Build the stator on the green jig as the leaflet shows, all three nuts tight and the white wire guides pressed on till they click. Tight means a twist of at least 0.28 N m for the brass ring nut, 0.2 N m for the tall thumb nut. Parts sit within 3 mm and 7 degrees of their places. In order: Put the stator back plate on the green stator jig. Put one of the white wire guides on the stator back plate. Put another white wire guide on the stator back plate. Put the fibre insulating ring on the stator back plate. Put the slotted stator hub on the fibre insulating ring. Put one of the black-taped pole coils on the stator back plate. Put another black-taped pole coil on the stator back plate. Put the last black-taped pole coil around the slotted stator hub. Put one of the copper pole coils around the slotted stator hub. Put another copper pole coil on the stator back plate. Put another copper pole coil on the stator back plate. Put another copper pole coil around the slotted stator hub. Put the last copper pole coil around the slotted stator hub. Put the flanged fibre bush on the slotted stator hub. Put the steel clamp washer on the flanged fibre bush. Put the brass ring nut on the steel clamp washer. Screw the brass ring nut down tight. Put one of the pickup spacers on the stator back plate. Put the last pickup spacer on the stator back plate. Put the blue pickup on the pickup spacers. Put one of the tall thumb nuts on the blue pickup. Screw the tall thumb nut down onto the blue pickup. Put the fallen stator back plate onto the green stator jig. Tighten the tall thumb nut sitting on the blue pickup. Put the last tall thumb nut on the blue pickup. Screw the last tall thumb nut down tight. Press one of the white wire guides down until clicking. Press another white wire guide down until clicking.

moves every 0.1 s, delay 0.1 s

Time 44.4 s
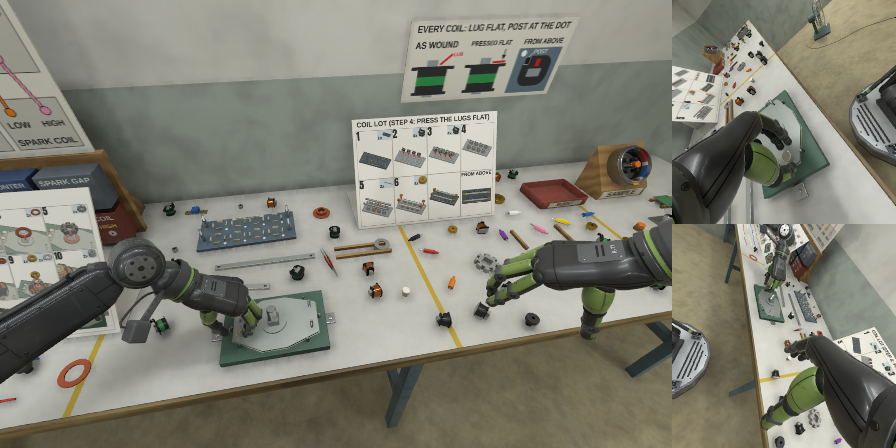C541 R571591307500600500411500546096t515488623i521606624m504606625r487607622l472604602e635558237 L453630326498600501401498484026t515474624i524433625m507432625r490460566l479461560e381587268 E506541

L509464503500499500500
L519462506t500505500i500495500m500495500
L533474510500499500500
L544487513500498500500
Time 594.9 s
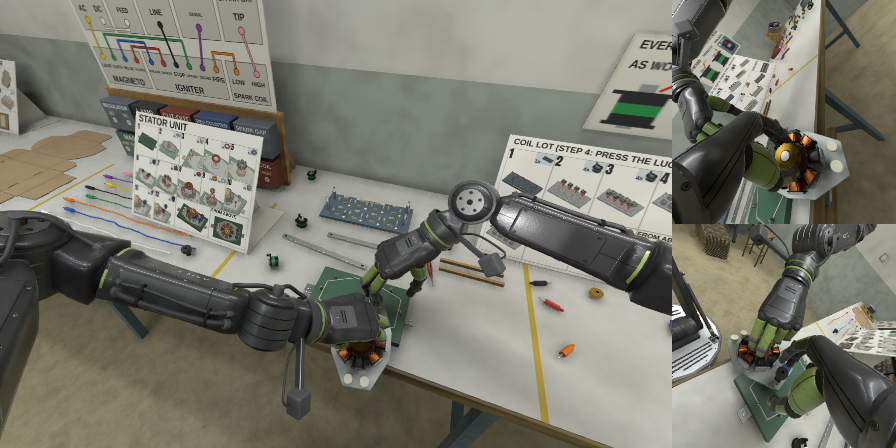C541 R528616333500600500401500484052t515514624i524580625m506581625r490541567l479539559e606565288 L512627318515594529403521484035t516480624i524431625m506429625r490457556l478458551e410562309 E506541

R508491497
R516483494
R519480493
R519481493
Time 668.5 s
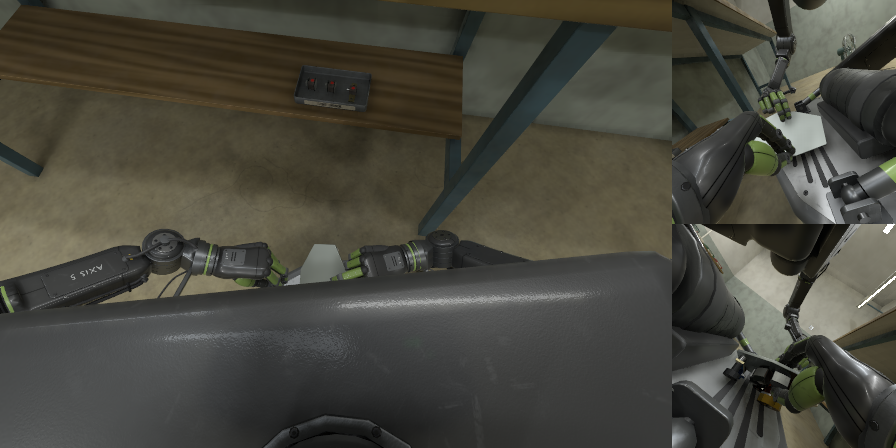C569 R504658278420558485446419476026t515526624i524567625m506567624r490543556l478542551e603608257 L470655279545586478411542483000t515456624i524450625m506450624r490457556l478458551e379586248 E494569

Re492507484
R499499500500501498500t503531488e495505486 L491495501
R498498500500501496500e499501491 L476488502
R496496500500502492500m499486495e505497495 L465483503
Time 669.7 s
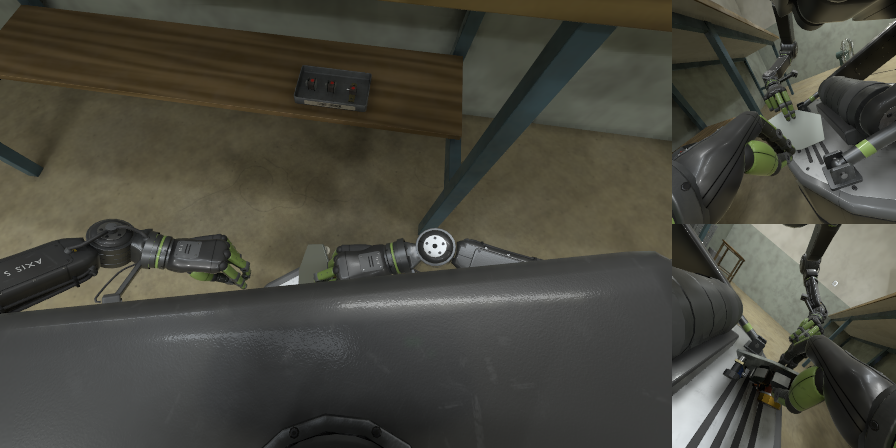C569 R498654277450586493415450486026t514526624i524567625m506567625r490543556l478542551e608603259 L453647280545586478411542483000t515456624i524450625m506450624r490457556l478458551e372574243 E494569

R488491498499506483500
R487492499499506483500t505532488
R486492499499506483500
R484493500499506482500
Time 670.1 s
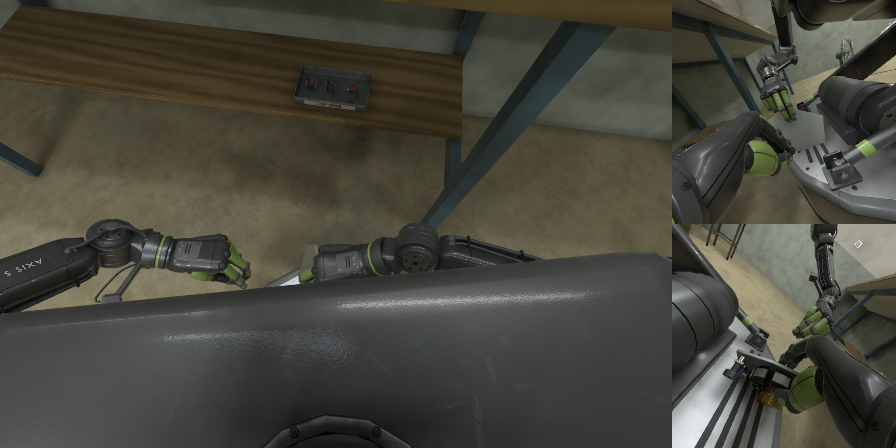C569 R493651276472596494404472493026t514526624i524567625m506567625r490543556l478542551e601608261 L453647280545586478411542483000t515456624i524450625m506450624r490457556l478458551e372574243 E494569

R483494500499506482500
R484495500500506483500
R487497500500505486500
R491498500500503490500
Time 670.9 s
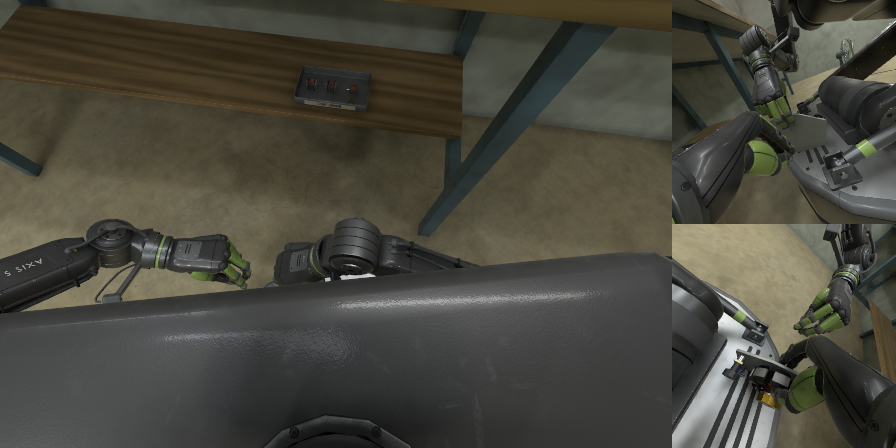C569 R485648276508600495400508506026t514526624i524567625m506567625r490543556l478542551e576620264 L453647280545586478411542483000t515456624i524450625m506450624r490457556l478458551e373574243 E494569

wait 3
R501500500
hold
R501501500
Rm499486494
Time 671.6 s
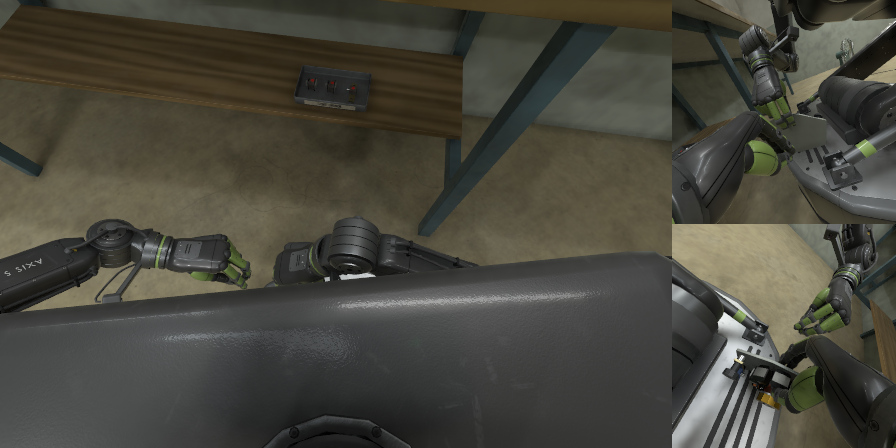C569 R485648276508600495400508506026t515526624i524567625m506567625r490543556l478542551e575620264 L453647280545586478411542483000t515456624i524450625m506450624r490457556l478458551e373574243 E494569

hold
hold
hold
Rt505532488
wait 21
R501499500
R501497500
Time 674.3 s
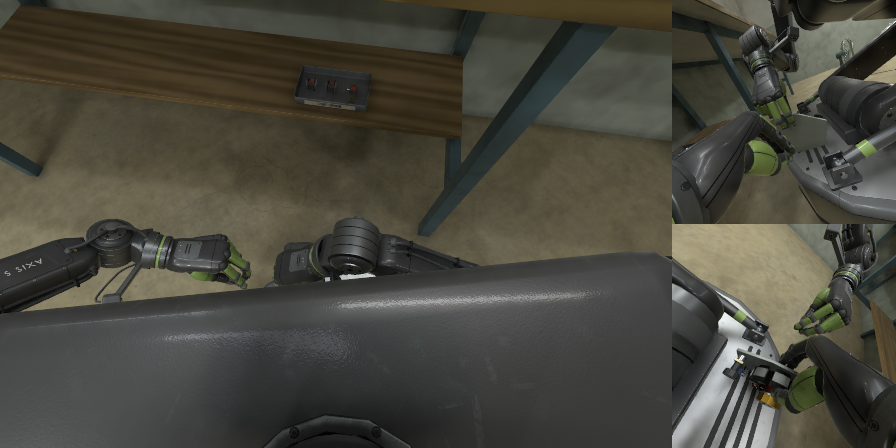C569 R485648276508600495400508506026t515526624i524567625m505567624r490543556l478542551e576620264 L453647280545586478411542483000t515456624i524450625m506450624r490457556l478458551e373574243 E494569

R500496501
R500494501m500486495
R500492501
R499491500m500486494
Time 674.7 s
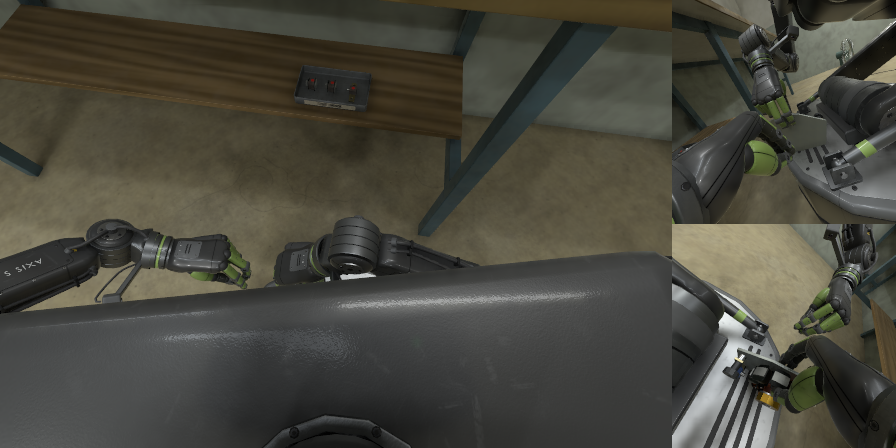C569 R485648276508600495401509506026t515526624i524567625m506567625r490543556l478542551e575620264 L453647280545586478411542483000t515456624i524450625m506450624r490457556l478458551e373574243 E494569

R499491500
Rt503531488
hold
hold
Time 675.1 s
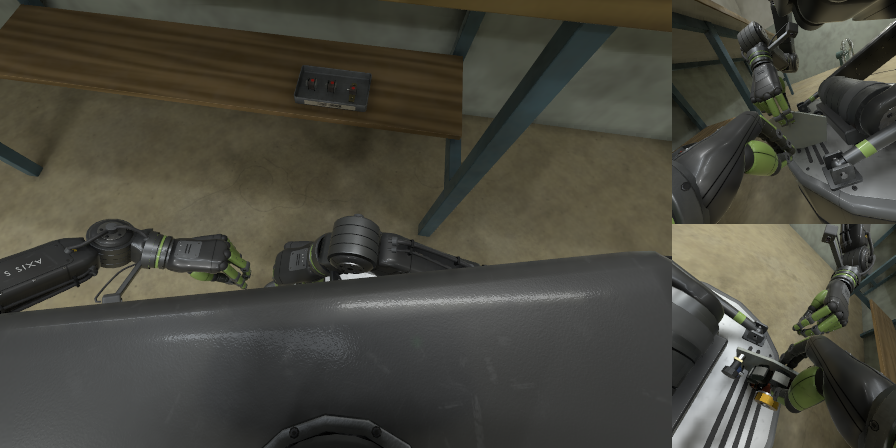C569 R485646276508600495401509506026t516526624i524567625m506567625r490543556l478542551e575620265 L453647280545586478411542483000t515456624i524450625m506450624r490457556l478458551e373574243 E494569

hold
hold
hold
hold
hold
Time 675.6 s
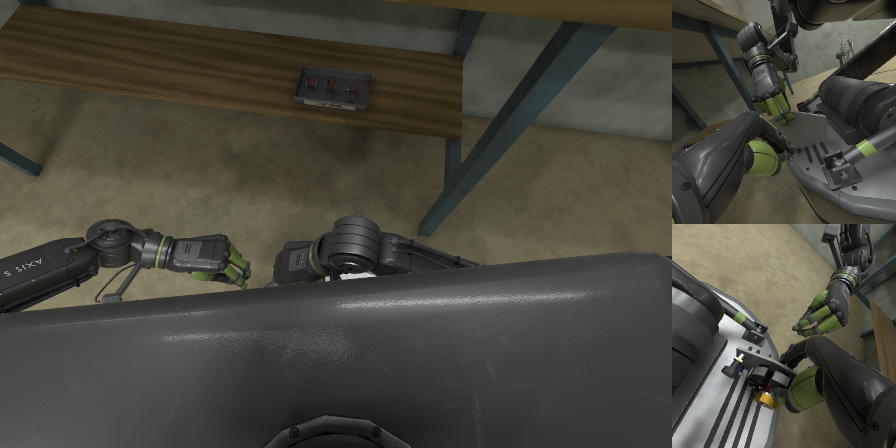C569 R485646276508600495401509506026t516526624i524567625m506567625r490543556l478542551e575620265 L453647280545586478411542483000t515456624i524450625m506450624r490457556l478458551e373574243 E494569

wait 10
Rt502531488
hold
Rm499485493
Rt503531488
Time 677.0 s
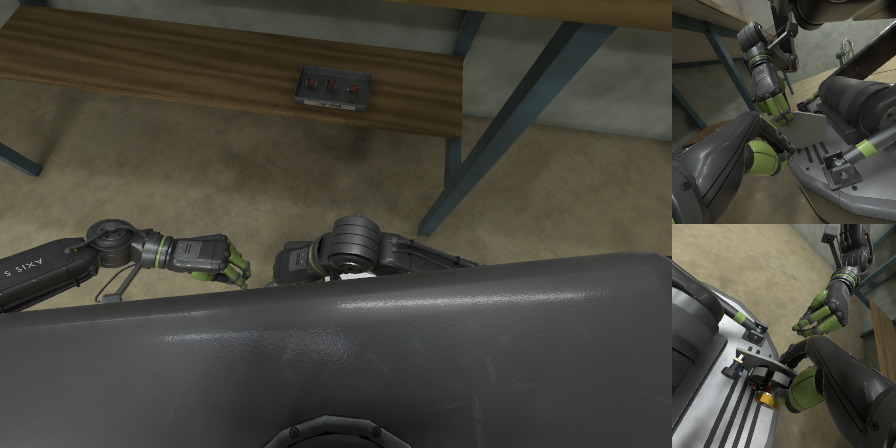C569 R485646276508600495401509506026t515526624i524567625m506567625r490543556l478542551e575620265 L453647280545586478411542483000t515456624i524450625m506450624r490457556l478458551e373574243 E494569

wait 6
Rm500485493
hold
hold
hold
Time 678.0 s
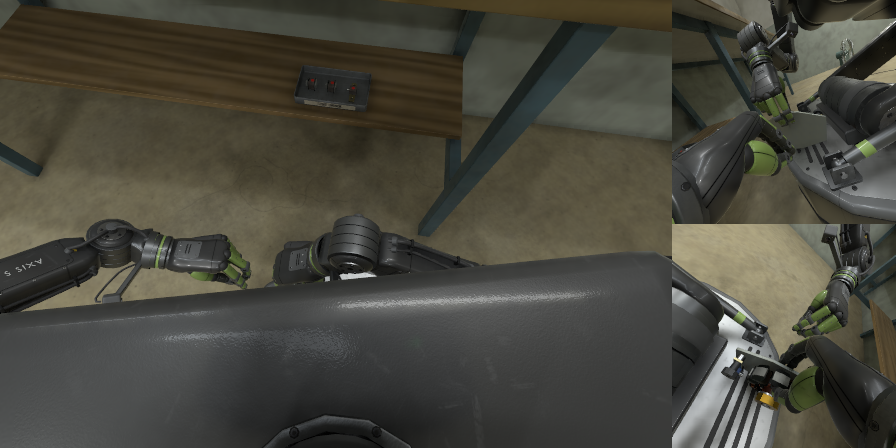C569 R485646276508600495401509506026t515526624i524567625m506567625r490543556l478542551e575620265 L453647280545586478411542483000t515456624i524450625m506450624r490457556l478458551e373574243 E494569

hold
hold
Rt504531488
hold
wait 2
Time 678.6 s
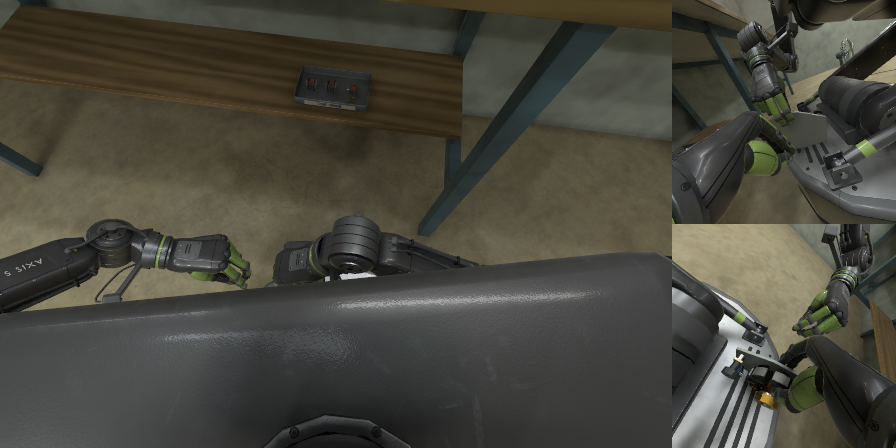C569 R485646276508600495401509506026t515526624i524567625m506567625r490543556l478542551e575620265 L453647280545586478411542483000t515456624i524450625m506450624r490457556l478458551e373574243 E494569

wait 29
B499500497
B497499495
B496499493
B495498491
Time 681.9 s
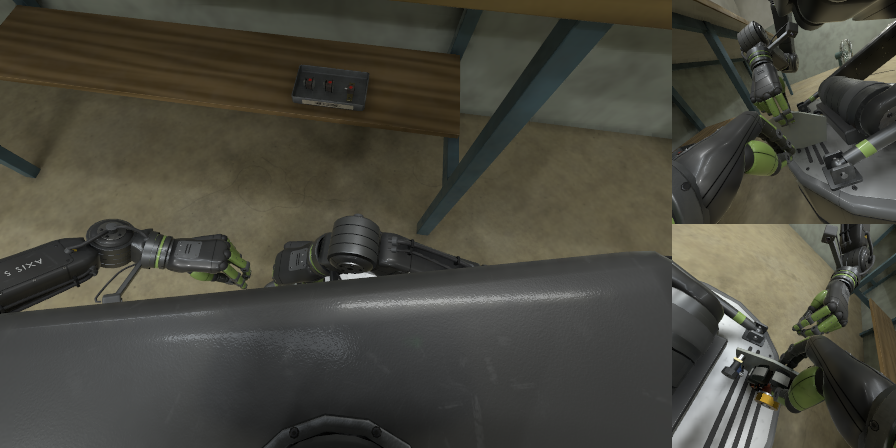C569 R485646276508600495401509506026t515526624i524567625m506567625r490543556l478542551e575620265 L454647280545586478411542483000t515456624i524450625m506450624r490457556l478458551e373574243 E494569

B494498488
B493498487
B492498486
B491497485
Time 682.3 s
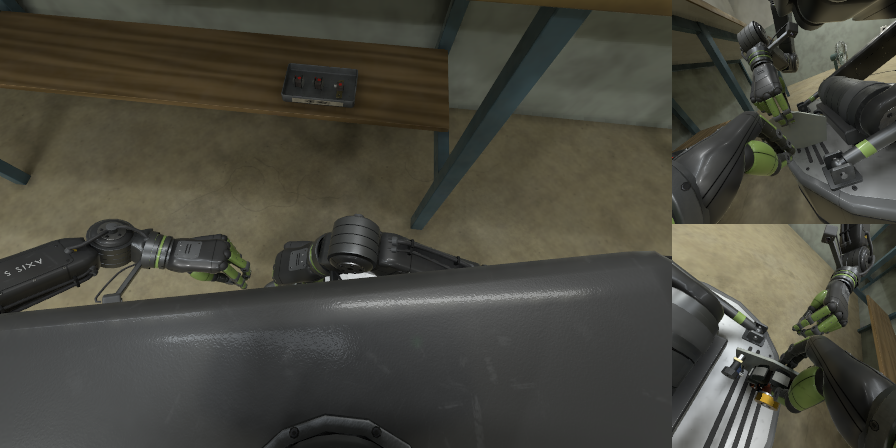C569 R485646276508600495401509506026t515526624i524567625m506567625r490543556l478542551e575620265 L453647280545586478411542483000t515456624i524450625m506450624r490457556l478458551e372574242 E494569

B491497483
B491497483
B491498484
B491498484
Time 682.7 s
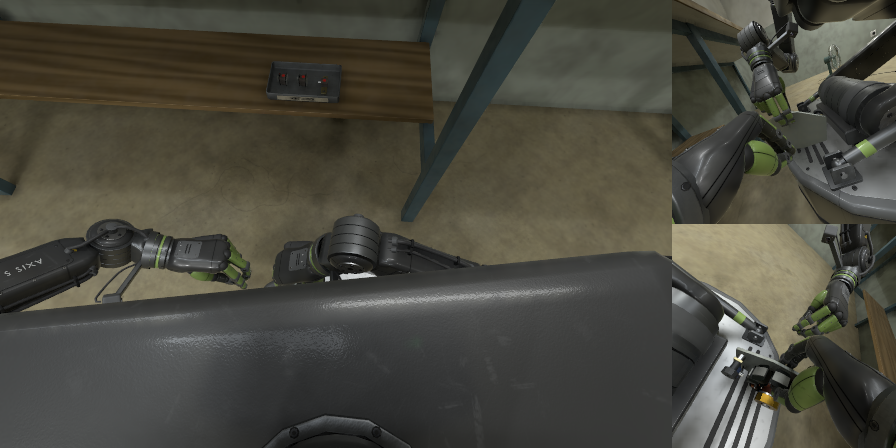C569 R485646276508600495401509506026t515526624i524567625m506567625r490543556l478542551e575620266 L453647280545586478411542483000t515456624i524450625m506450624r490457556l478458551e372574242 E494569

B492497484
B493497485
B493498486
B493498488
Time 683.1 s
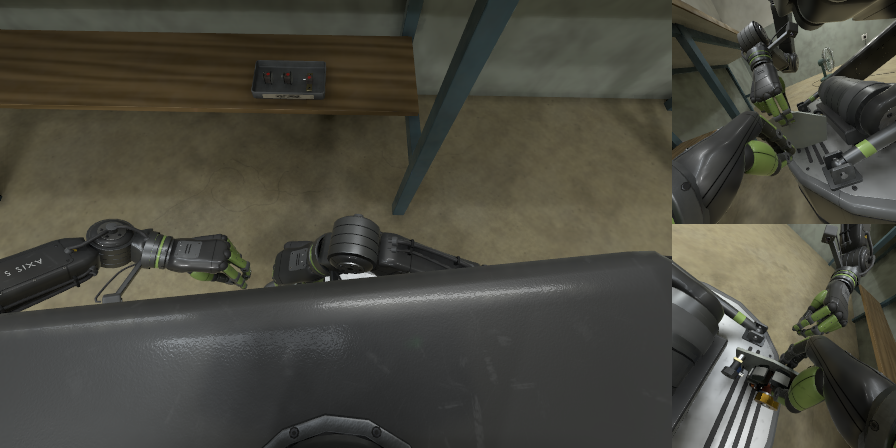C569 R485646276508600495401509506026t515526624i524567625m506567625r490543556l478542551e574620265 L453647280545586478411542483000t515456624i524450625m506450624r490457556l478458551e372574242 E494569

B494498490
Rt503531489 B496499492
B497499494
B498499497
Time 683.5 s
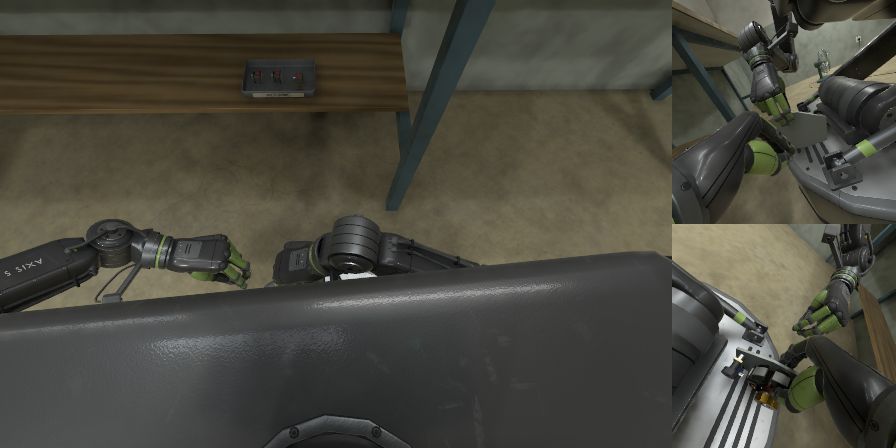C569 R485646276508600495401509506026t515526624i524567625m506567625r490543556l478542551e575620265 L453647280545586478411542483000t515456624i524450625m506450624r490457556l478458551e372574243 E494569

Rm500484493
Rt503531488 B499500498
B497499494
B495499490
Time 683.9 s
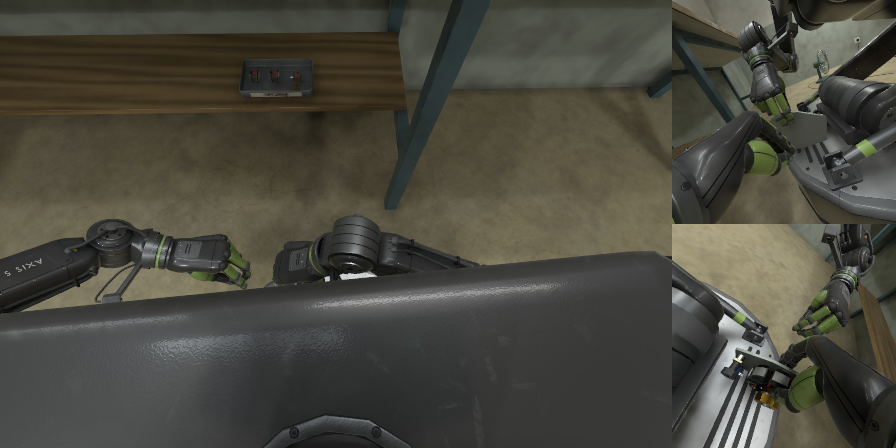C569 R485646276508600495401509506026t515526624i524567625m507567625r490543556l478542551e575620265 L454647280545586478411542483000t515456624i524450625m506450624r490457556l478458551e373574242 E494569

B493498487
B492498486
B492497485
B492497485
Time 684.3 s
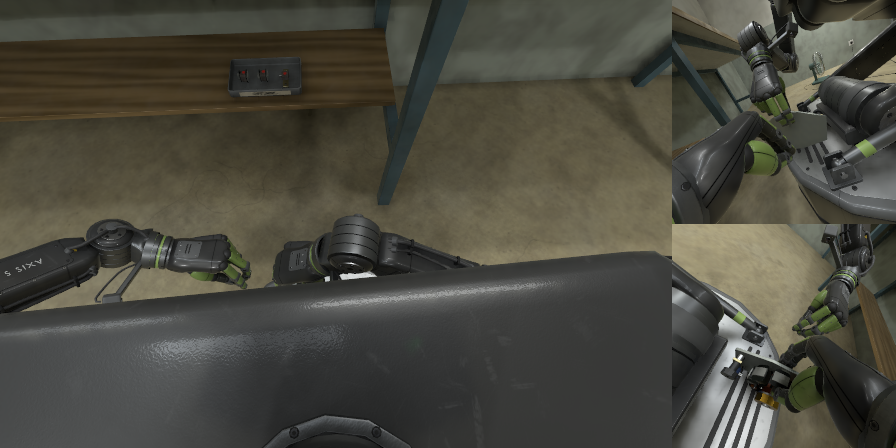C569 R485646276508600495401509506026t515526624i524567625m508567625r490543556l478542551e575620266 L453647280545586478411542483000t515456624i524450625m506450624r490457556l478458551e372574242 E494569

B493498486
Rm498484493 B494498489
B496499492
Rt504531488 B498499496
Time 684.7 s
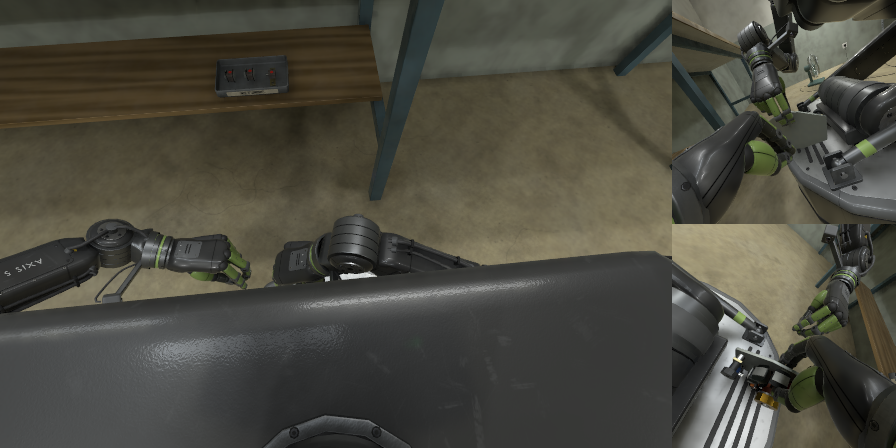C569 R485646276508600495401509506026t515526624i524567625m507567625r490543556l478542551e575620265 L454647280545586478411542483000t515456624i524450625m506450624r490457556l478458551e372574243 E494569

hold
hold
Rt503531488
hold
hold
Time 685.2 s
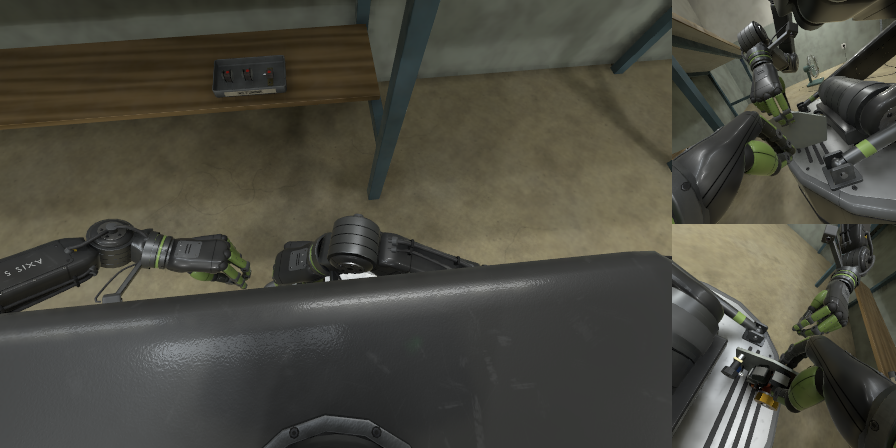C569 R485646276508600495401509506026t515526624i524567625m506567625r490543556l478542551e575620265 L453647280545586478411542483000t515456624i524450625m506450624r490457556l478458551e373574243 E494569

R500499500
hold
R501498500
hold
hold
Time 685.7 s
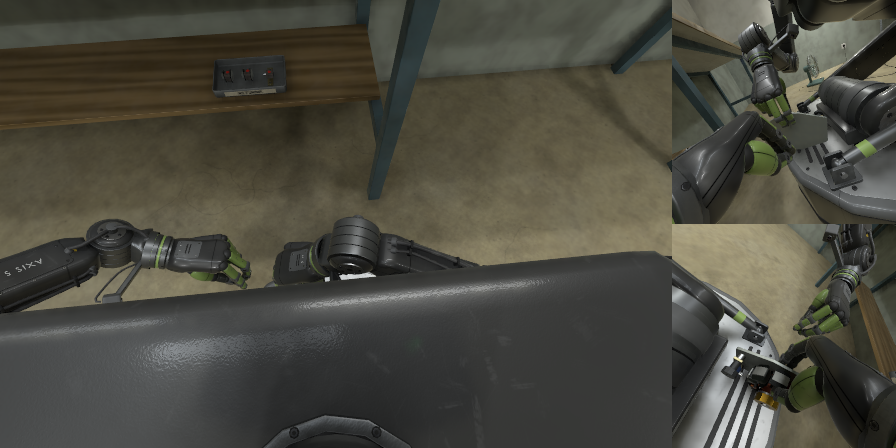C569 R485647276508600495401509506026t515526624i524567625m506567625r490543556l478542551e575620264 L453647280545586478411542483000t515456624i524450625m506450624r490457556l478458551e373574243 E494569

R500496501
hold
hold
hold
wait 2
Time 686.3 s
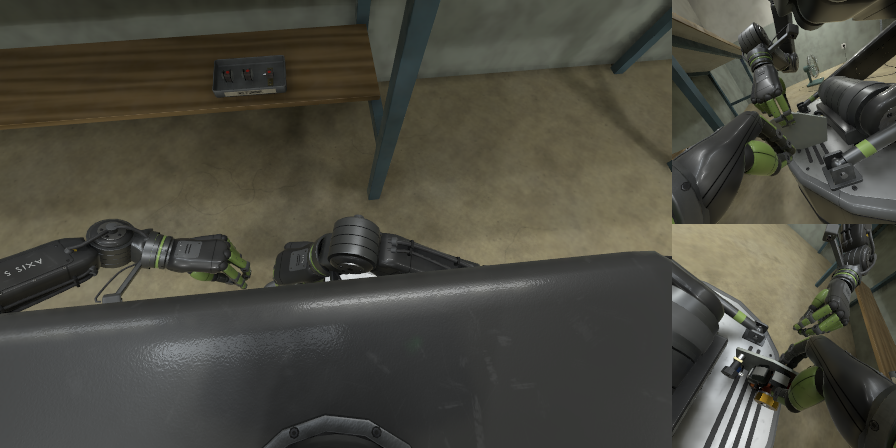C569 R485647276508600495401509506026t515526624i524567625m506567625r490543556l478542551e575620264 L453647280545586478411542483000t515456624i524450625m506450624r490457556l478458551e373574243 E494569

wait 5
R501495501
R502492502
R504488505m499484492
R505485507
R507483508
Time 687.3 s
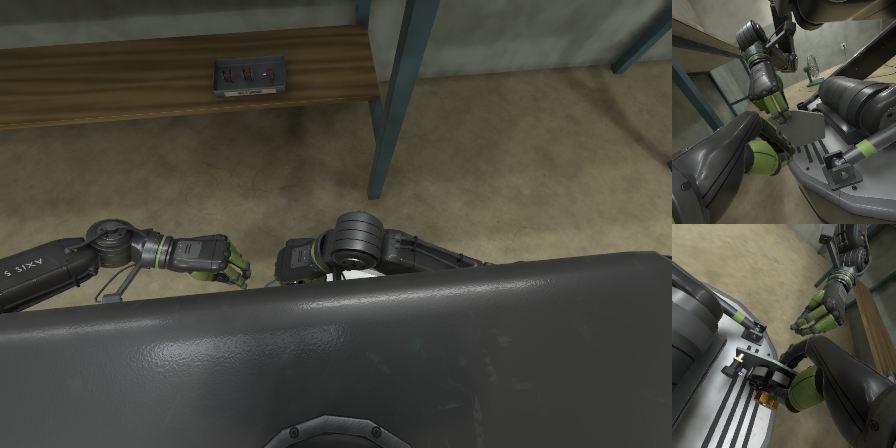C569 R486645278508600495401509506026t515526624i524567625m506567625r490543556l478542551e576619265 L453647280545586478411542483000t515456624i524450625m506450624r490457556l478458551e373574243 E494569

R509480509
R510478512i498484495
R511478512
R511480512
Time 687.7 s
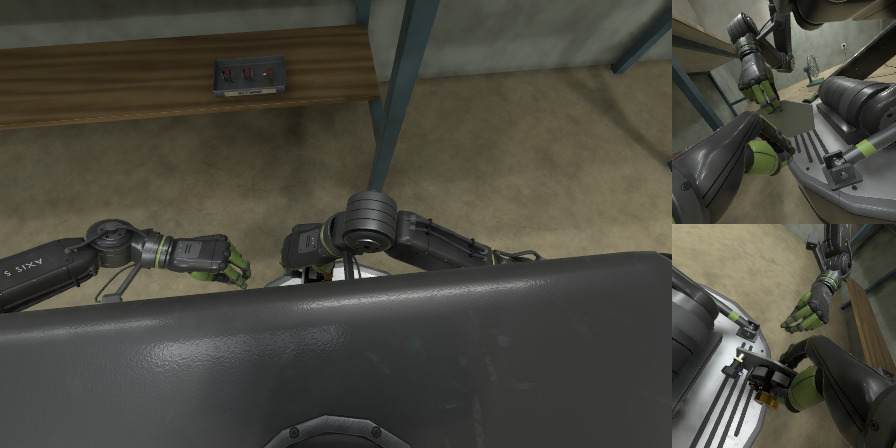C569 R490637282508600495401508506026t515526624i524567625m506567625r490543556l478542551e577618270 L453647280545586478411542483000t515456624i524450625m506450624r490457556l478458551e373574243 E494569

R510483512m500485493
R509486510t502531488
R508487509
R507490507
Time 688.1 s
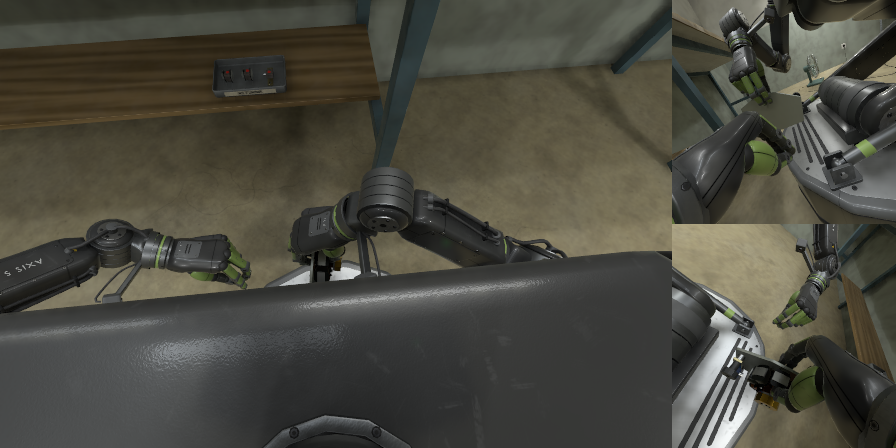C569 R494632286508600495401509506026t515526624i524567625m507567625r490543556l478542551e579616274 L453647280545586478411542483000t515456624i524450625m506450624r490457556l478458551e373574243 E494569

R505492506t503531488
R503494504
R501495502
hold
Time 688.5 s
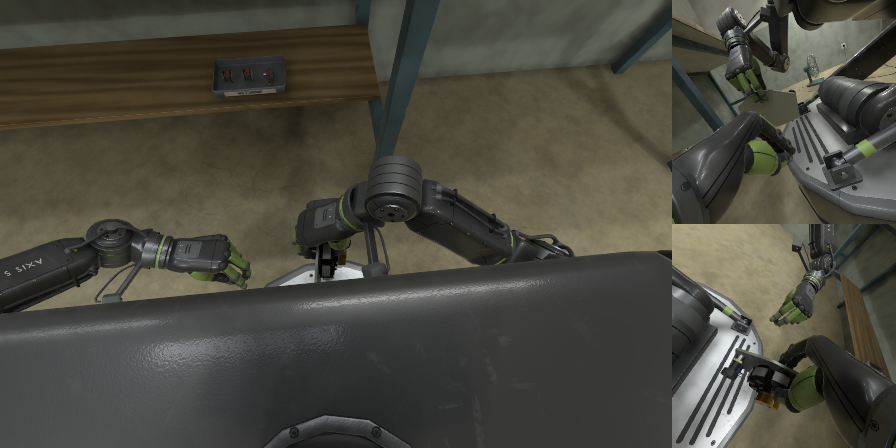C569 R496630288509600495401509506026t515526624i524567625m507567625r490543556l478542551e581614276 L453647280545586478411542483000t515456624i524450625m506450624r490457556l478458551e373574243 E494569

hold
hold
Rt504531488
R501495501 L500498500
R501492501e498496501 L500495500e500496500
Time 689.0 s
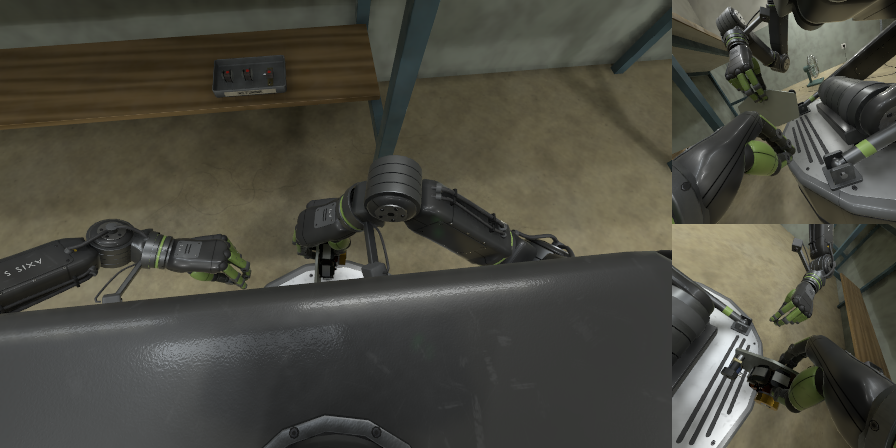C569 R496630288509599495401509506026t515526624i524567625m507567625r490543556l478542551e581614276 L453647280545586478411542483000t515456624i524450625m506450624r490457556l478458551e373574243 E494569

R500489500e498493500 L501492501e500493500
R500486500e499489501 L501489500e500490500
R500484500e499486502 L500487500e500487500
R500480500e499483501 L500483500e500484500
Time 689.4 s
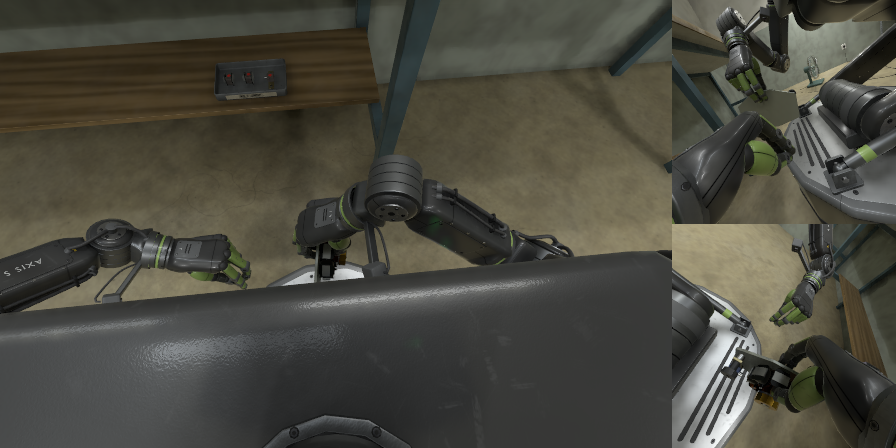C569 R496630289508600495401509506026t515526624i524567625m507567625r490543556l478542551e580615275 L453647280545586478411542483000t515456624i524450625m506450624r490457556l478458551e373575242 E494569

R500477500e499480501 L501480500e500481500
R501474501e499479502 L501477500e500478500
R501472501e498479504 L500475500e499477500
R500470500e496479505 L500474500e499476500
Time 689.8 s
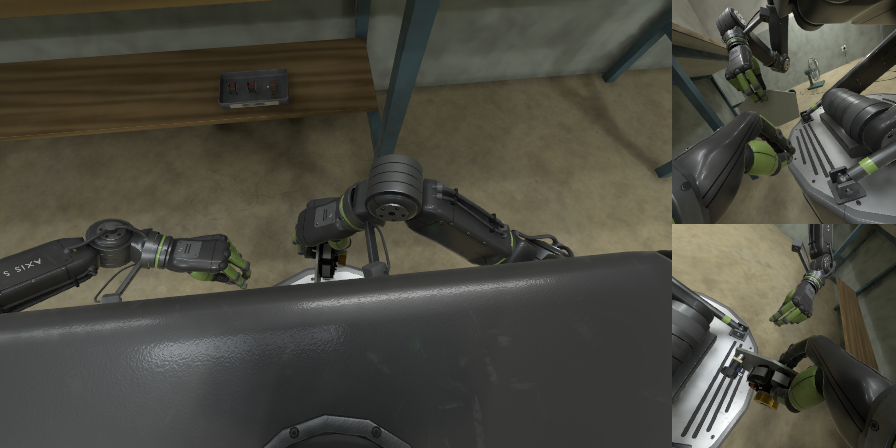C569 R497629289508600495401509506026t515526624i524567625m507567625r490543556l478542551e580616275 L453646280545586478411542483000t515456624i524450625m506450624r490457556l478458551e372575242 E494569

R500472500e497479504 L501476501e499478500
R500476500e499479502 L501479501e500480500
R501476501e499479502 L501478500e500479500
R501476501e499479502 L500478500e500479500
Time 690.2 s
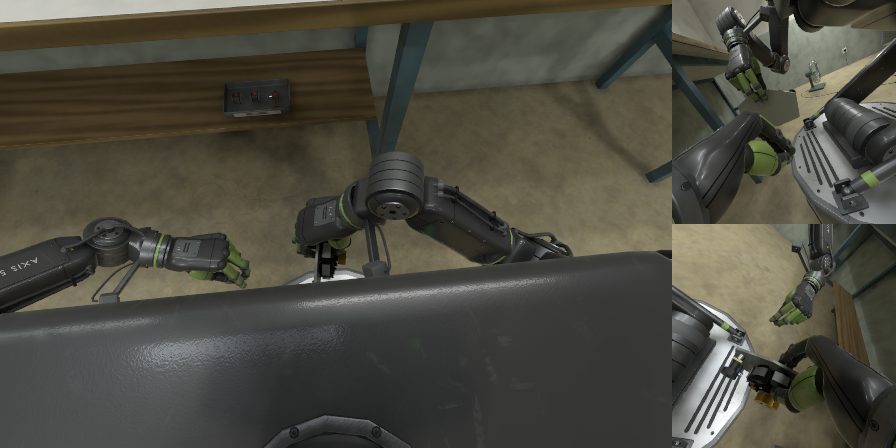C569 R496628288508600495401509506026t515526624i524567625m507567625r490543556l478542551e580616276 L454646280545586478411542483000t515456624i524450625m506450624r490457556l478458551e372575242 E494569

R500475500e498479502 L500478500e500479500
R500475500e498479502 L500478500e500479500
R500476500e499479501 L501479500e500480500
R501476500e499479502 L501479500e500480500
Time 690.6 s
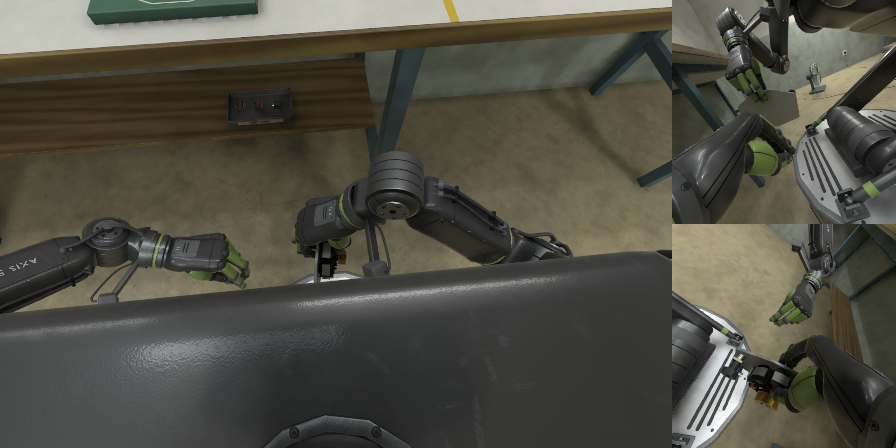C569 R496628288509600495401509506026t515526624i524567625m507567625r490543556l478542551e580616276 L453645280545586478411542483000t515456624i524450625m506450624r490457556l478458551e372574242 E494569

R501477500e499480502 L501480500e500480500
R500477501e499480502 L500480500e500481500
R500477501e499480501 L500480501e500481500
R500475500e498479502 L501478501e500479500
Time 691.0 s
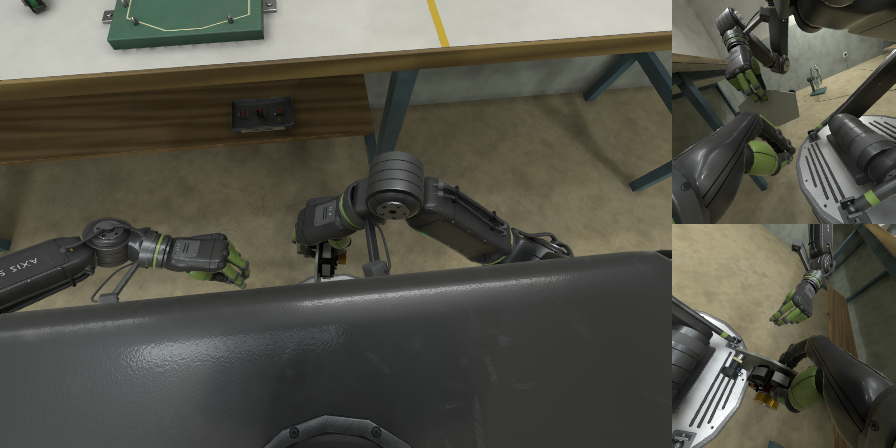C569 R496628289509599495401509506026t515526624i524567625m507567625r490543556l478542551e580616276 L453645280545586478411542483000t515456624i524450625m506450624r490457556l478458551e372574242 E494569

R501476500e499479501 L501479500e500479501
R501475500e499479502 L500478500e500479500
R500476500e498479502 L500479500e500480500
R500475500t504531488e498479503 L501478500e500479500
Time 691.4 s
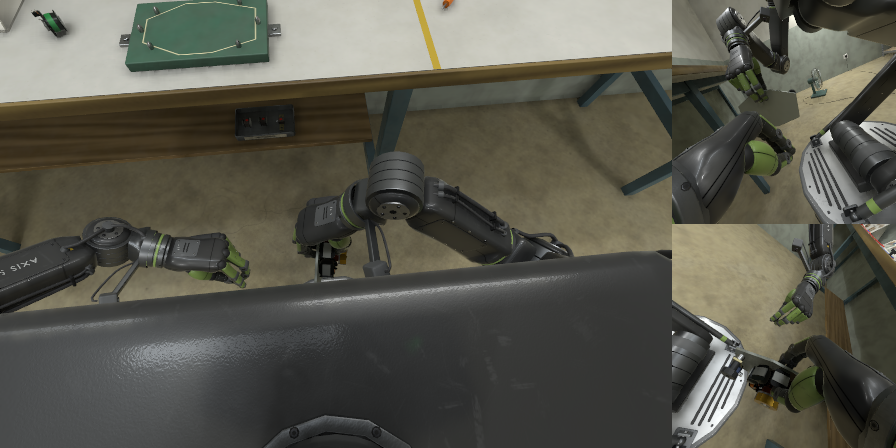C569 R496628288509600495401509506026t515526624i524567625m507567625r490543556l478542551e580616276 L453645280545586478411542483000t515456624i524450625m506450624r490457556l478458551e372574242 E494569

R500475500e498479502 L501479500e500479500
R501474500e499479502 L501478500e500478500
R501476500e499479501 L501479500e500480500
R501476501e499479502 L500478500e500479500
